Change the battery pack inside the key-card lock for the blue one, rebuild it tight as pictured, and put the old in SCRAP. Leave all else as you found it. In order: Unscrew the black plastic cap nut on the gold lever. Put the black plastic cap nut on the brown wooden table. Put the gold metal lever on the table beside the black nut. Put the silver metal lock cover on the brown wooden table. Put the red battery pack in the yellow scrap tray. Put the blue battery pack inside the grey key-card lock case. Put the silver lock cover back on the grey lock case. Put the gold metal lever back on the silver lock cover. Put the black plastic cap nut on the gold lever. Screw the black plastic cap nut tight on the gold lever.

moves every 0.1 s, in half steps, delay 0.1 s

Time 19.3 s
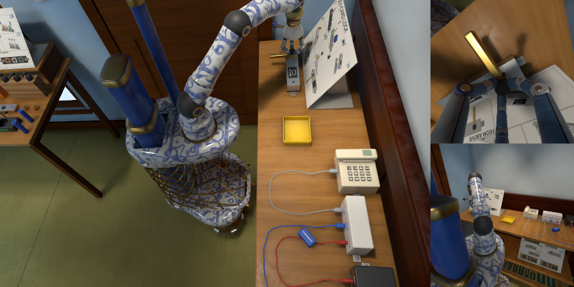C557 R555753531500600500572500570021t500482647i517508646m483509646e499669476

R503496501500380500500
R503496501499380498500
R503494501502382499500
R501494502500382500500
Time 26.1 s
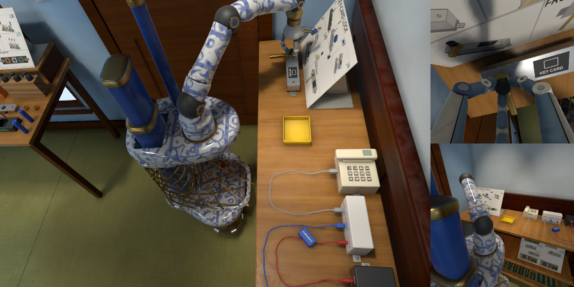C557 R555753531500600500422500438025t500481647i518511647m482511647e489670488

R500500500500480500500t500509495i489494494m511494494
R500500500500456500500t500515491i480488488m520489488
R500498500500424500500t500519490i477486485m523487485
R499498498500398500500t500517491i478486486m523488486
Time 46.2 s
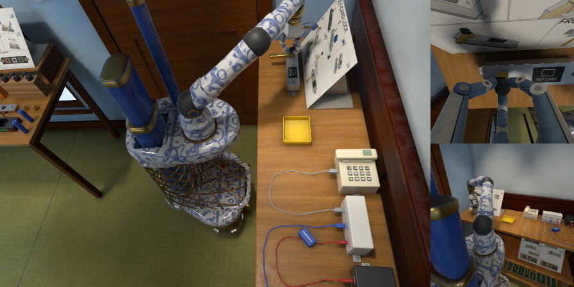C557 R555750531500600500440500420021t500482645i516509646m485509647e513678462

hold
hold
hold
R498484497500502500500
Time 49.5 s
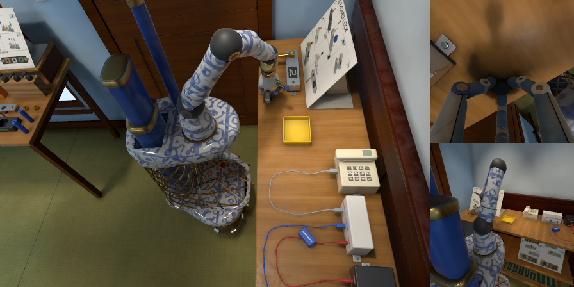C557 R524771479500600500404500471026t500478646i518510646m482510646e490651431

Rt500495500i506504500m493505500
Rt500495501i506504501
Rt500496501i505503501m495503501
Rt500498501
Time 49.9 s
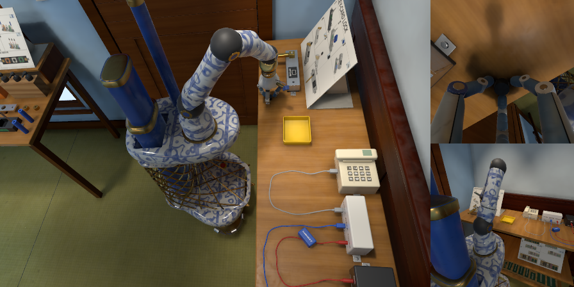C557 R524771479500600500404500471037t500474646i523513646m476514646e490651431

Rt500505498i494497498m506496498
Rt500512496i485492494m515491494
Rt500518493i477487489m523487489
Rt500496502i504502502m496502502
Rt500493503i508504504m493504504
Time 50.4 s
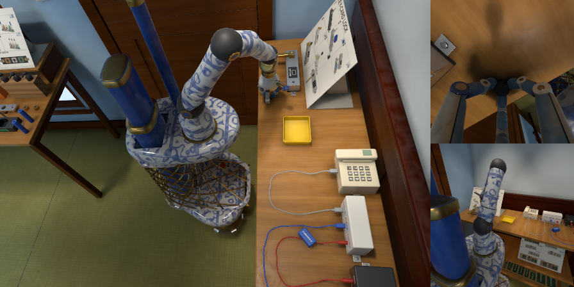C557 R524771479500600500404500471022t500480644i516509644m484509644e490651431

Rt500492503i509505504m492505504
Rt500493502i506503502m495503502
R500490500t500495501m496503501
R500472500i504502501
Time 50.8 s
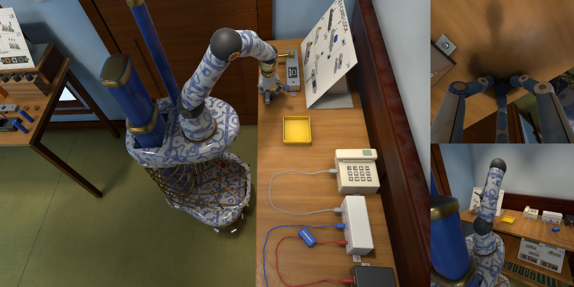C557 R524770479500600500404500471039t500472647i523513647m477513647e490651431

R500450500t500501500i501500500m500501500
R500432500t500503499i499499499m501499499
R504426507500502500500i498499499m502499499
R511426519500504500500
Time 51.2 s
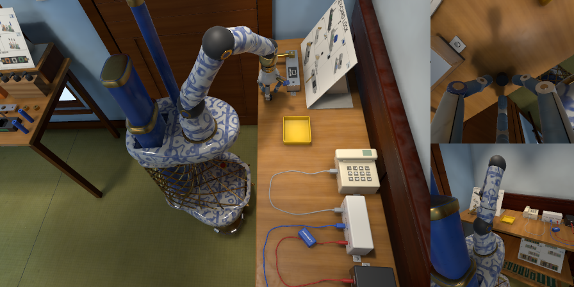C557 R524757479501600500404501471038t500473647i524513647m477514647e480646430

R522440541499508503500t500495500i504503500m496502500
R535458563499512503500t500494500m495503500
R545478583500516500500
R550492594500518500500
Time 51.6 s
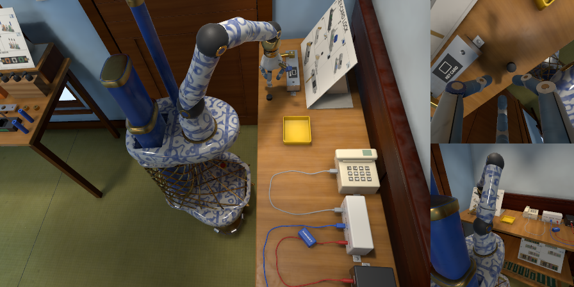C557 R530748489500600500403500478046t500469647i527515647m474515647e486648434

R551500595500520500500
R553502597502520499500
R553500597501520497500
R551500595501520497500
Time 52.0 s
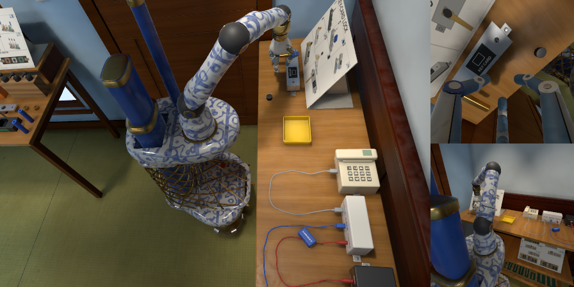C557 R541747509499600500400499492049t500468647i528516647m472516647e500659447

R547502589501518497500
R541502576502516499500
R533500560502512499500
R524500544501508497500
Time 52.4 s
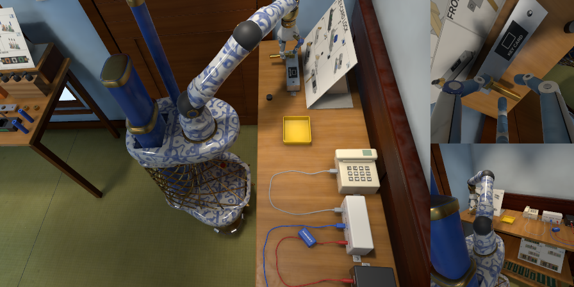C557 R551747528499600499400499505049t500467647i528516647m472516647e508670461

R515500526502506496500
R508500512
hold
hold
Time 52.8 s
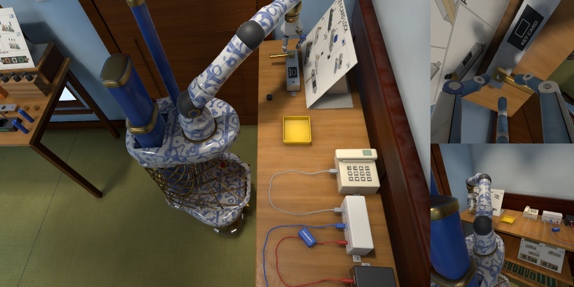C557 R553747532500600500400500508049t500467647i528516647m472516647e508672464

hold
hold
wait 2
R499516498499498496500
R496534498498498494500
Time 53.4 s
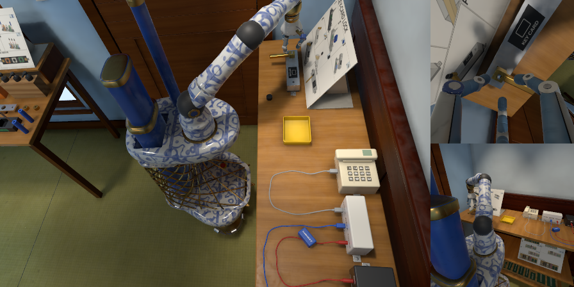C557 R553750531502600500400502507049t500468647i528516647m472516647e508672464

R496542498499500496500
R499540498501500497500
R500532500
R500524500
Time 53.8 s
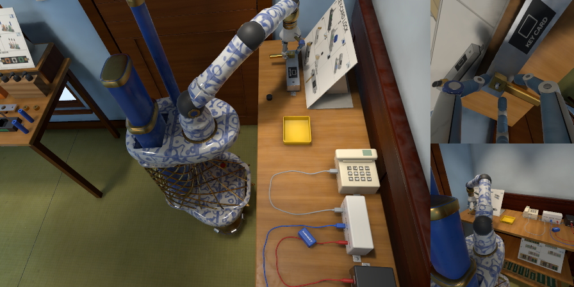C557 R553757531504600500400504507049t500468647i528516647m472516647e509673464

R500514500
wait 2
Rt500503500i498498500m502498500
Rt500505500i496497500m504497500
Rt500505500
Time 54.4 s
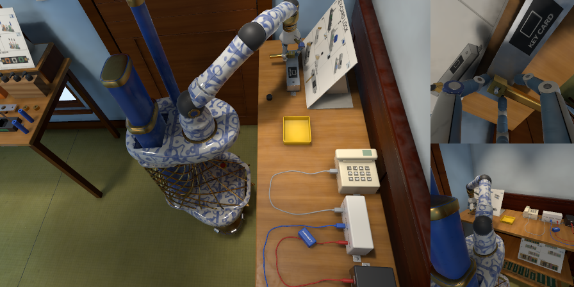C557 R553759531504600500400504507045t500470647i526515647m474515647e509674465

Rt500502500i496498500m504498500
Rt500499500i496498500m504498500
Rt500499500i496498500m504498500
Ri496498500m504498500
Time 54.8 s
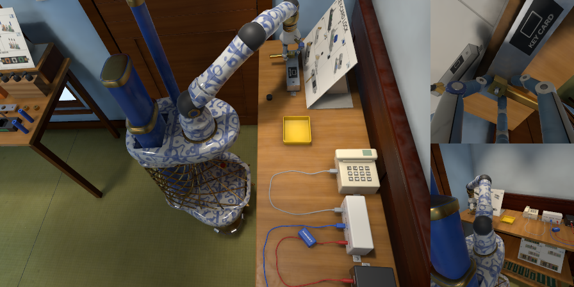C557 R553759531504600500400504507038t500470647i522512647m478513647e509674465

Ri496498500m504498500
Ri496498500m504498500
Ri496497500m504497500
Ri496497500m504497500
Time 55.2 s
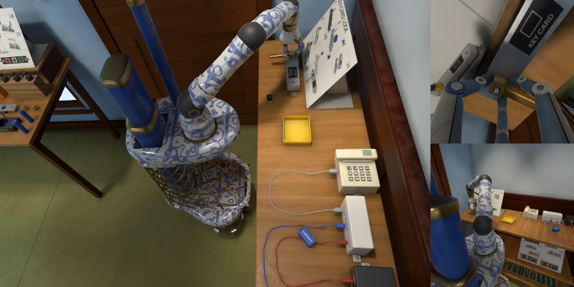C557 R553759531504600500400504507031t500470647i517510647m482510647e509674465

Ri495497500m504497500
Rt500502499i499500499m501500499
Rt500510496i489494494m511494494
Rt500519493i480489487m520489487
Rt500523490i474485482m526485482
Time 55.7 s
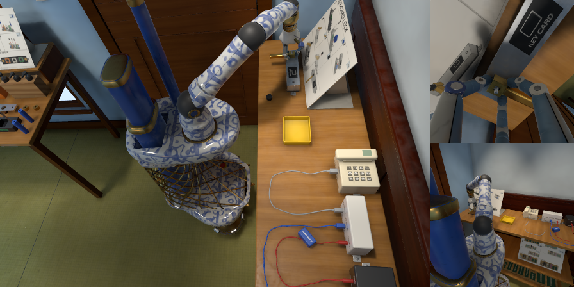C557 R553759531504600500400504507027t500471646i515509646m484509646e509674465

hold
Rt500521491
Ri476485483
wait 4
R500496500
hold
hold
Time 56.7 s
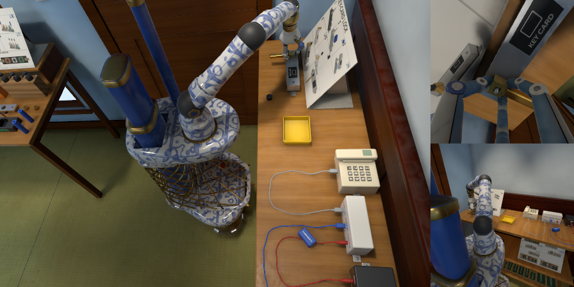C557 R553758531504600500400504507025t500473646i514509646m486509646e509674465

hold
R500490500501500504500
R500482500502500506500
R502468499502500506500
R500456500
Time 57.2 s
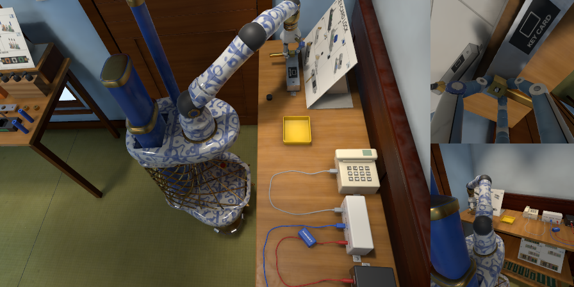C557 R553756531501600500400501507025t500473646i514509646m486509646e509674464

R500454500
R500464500500500500500
R502480499
hold
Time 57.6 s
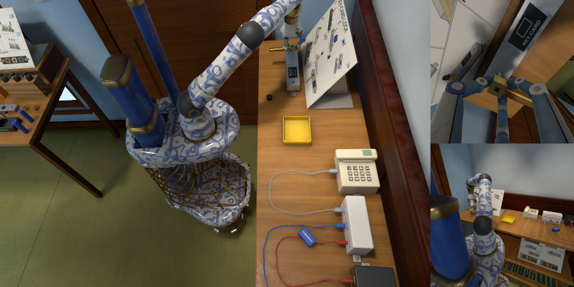C557 R553748531501600501400501507025t500473646i514509646m486509646e508672464

hold
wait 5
R498488494
R498478482i476484483m524485484
R493482457
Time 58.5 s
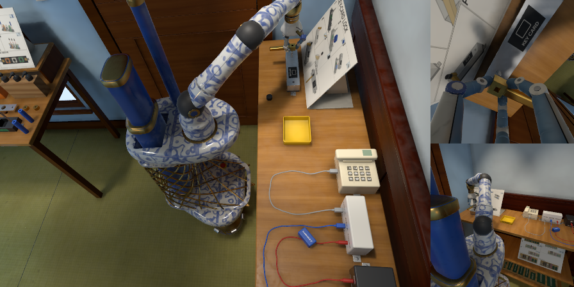C557 R553746530501600501400501507025t500473646i514509646m486509646e507670462

R489492433500500500500
R486496411499500498500
R483498398
R483498391499502498500
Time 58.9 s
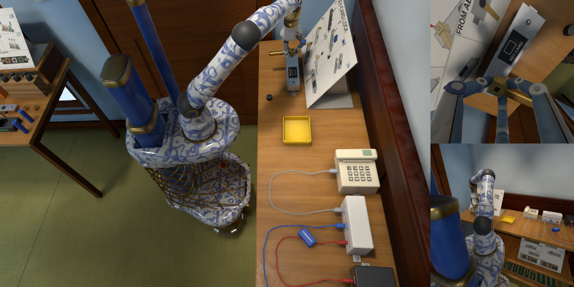C557 R550745512502600501400502507024t500472646i514508646m486509646e502660449

R483498391
R484496393499500498500
R484498393
R484498393500500500500
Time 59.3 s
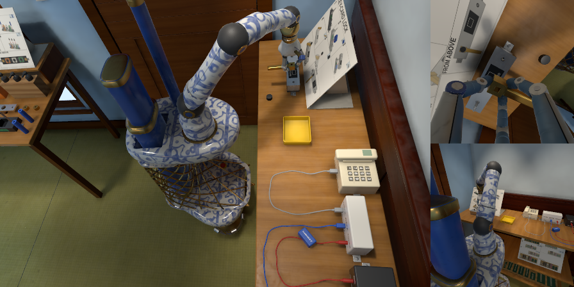C557 R547745489504600501400504507024t500472646i514508646m486509646e491651436

R484500393499502498500
R483506398
R485520409
R491544432
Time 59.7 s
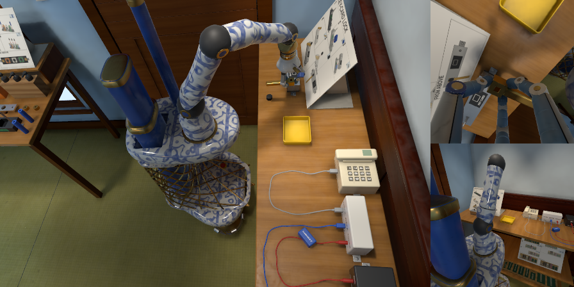C557 R543747468506600501400506508024t500472646i514508646m486509646e480646429

R495568456
R497578481
R498576494499500498500
R498562501m523484484
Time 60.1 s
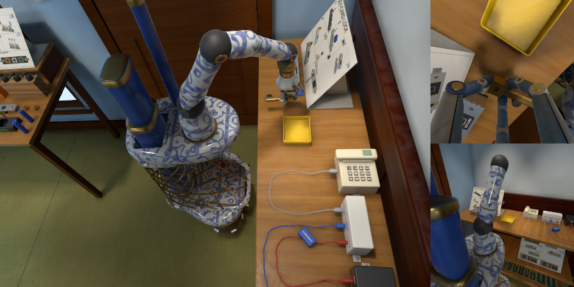C557 R543763462505600500400505508024t500472646i514508646m486509646e486649426

R498544501
R500528500
R500520500
hold
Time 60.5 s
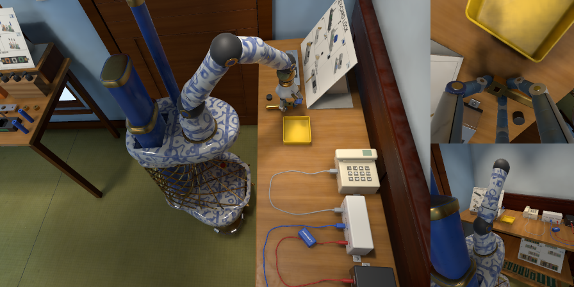C557 R543770462506600500401506508024t500472646i514508646m486508646e491652426

hold
hold
hold
R500500500t500511496i487492493m512492493
Rt500499500i499500500m501500500
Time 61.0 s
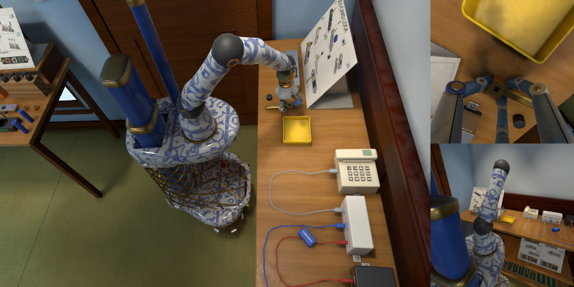C557 R542770462506600500401506508025t500472646i515508646m485509646e491652427

Ri501500500m499500500
Rt500499500i501501500m499501500
Rt500499500i502501500m499501500
Rt500498500i502501500m498501500
Rt500494500i509505500m491505500
Rt500495500i512507500m488507500
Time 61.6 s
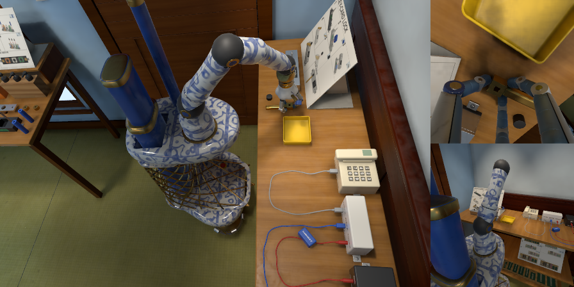C557 R542770462506600500401506508037t500466646i520511646m480512646e491652427

Rt500498500i513508500m491505500
Rt500502500i511506500m494503500
Rt500504500i507505500
Rt500504500i505503501m499501501
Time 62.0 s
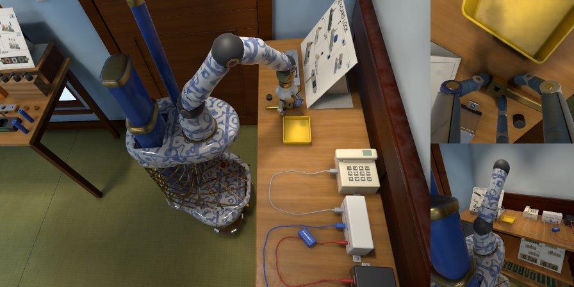C557 R542770462506600500401506508051t500467646i531518645m472516646e491652427

Ri502502501m500500501
Ri501500501
Ri499500501m501499500
R500490500i498499501
R502472499
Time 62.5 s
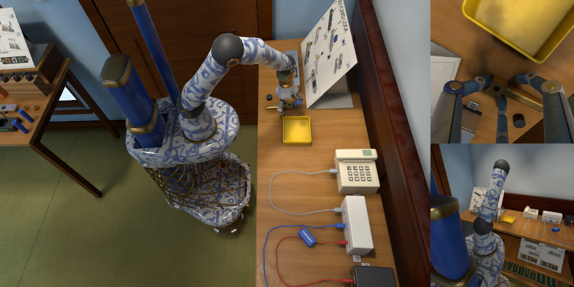C557 R543770462506600500401506508049t500469646i531518647m473515647e491652427

R500450500i497498500
R500432500i497498500
R502424506501508502500i497498500
R504424514501524502500
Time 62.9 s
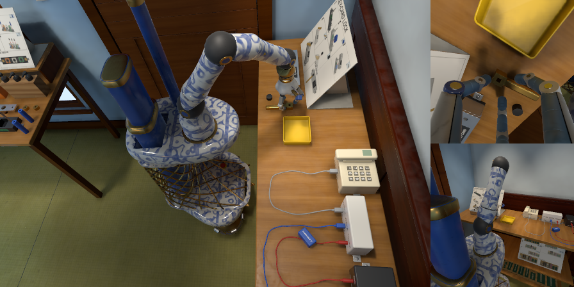C557 R543757463506600500401506510046t500469646i528516647m473515646e483647427

R509438528503548501500t500494500i504503500m495503500
R512460543504572502500t500488500i510506500m490506500
R514482553505590504500t500484500i514508500m485509500
R516494557507600503500t500482500i516509500m484510500
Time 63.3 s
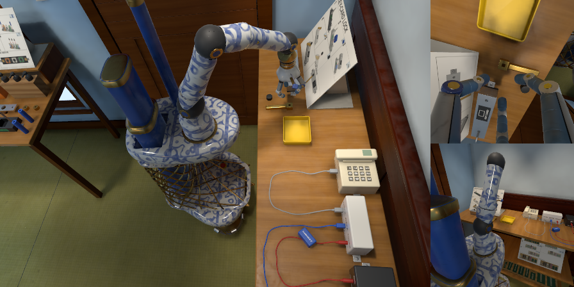C557 R545747471505600500417504556065t500459647i535520647m465520647e481646433

R515498559506604501500t500483500i515509500m485509500
R517500558504604502500t500489500
R517500558504604502500m494503500
R514502558506604501500
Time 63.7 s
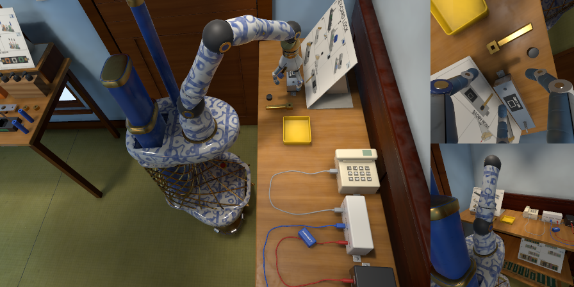C557 R548747482503600499469502595097t500443647i548528647m452528647e487649441

R514500558506604501500
R515500559504604502500
R517500558503604501500
R517500558503604501500
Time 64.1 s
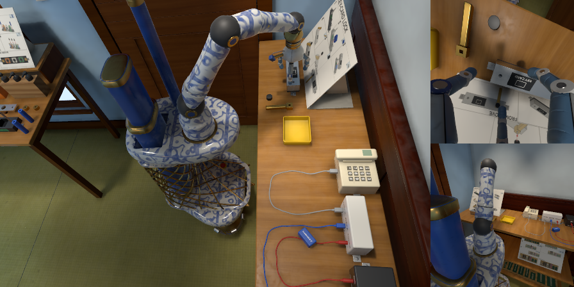C557 R551747494502600500544499590099t500442647i549529647m450529647e491652450

R514500558503604501500
R516500557503602501500
R514500553503592501500
R512500543501578502500
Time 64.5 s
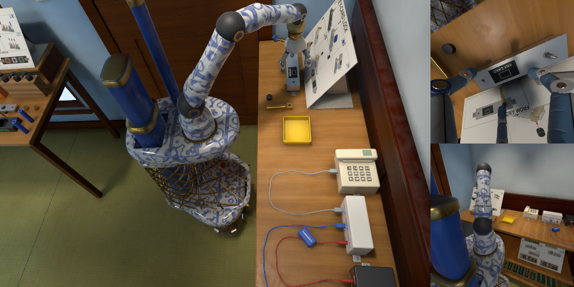C557 R554747506501600500593500536099t500442647i550529647m450529647e494657460

R509500532500562500500
R507498524502544499500
R503500515502526499500
R502500506
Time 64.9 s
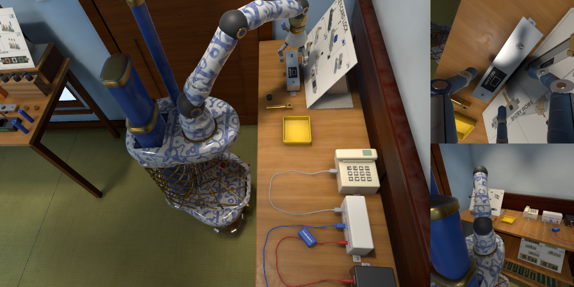C557 R556747513500600500600500495099t500442647i550529647m450529647e495660465

R501498502500502500500
R500498500
hold
hold
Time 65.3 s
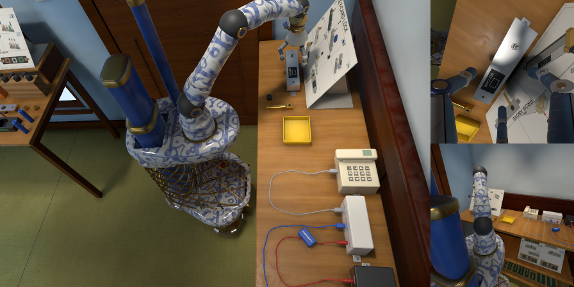C557 R556747513500600500600500493099t500442647i550529647m450529647e496660465

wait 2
R500516500
R498534501
R498550501
R497556499e517516501
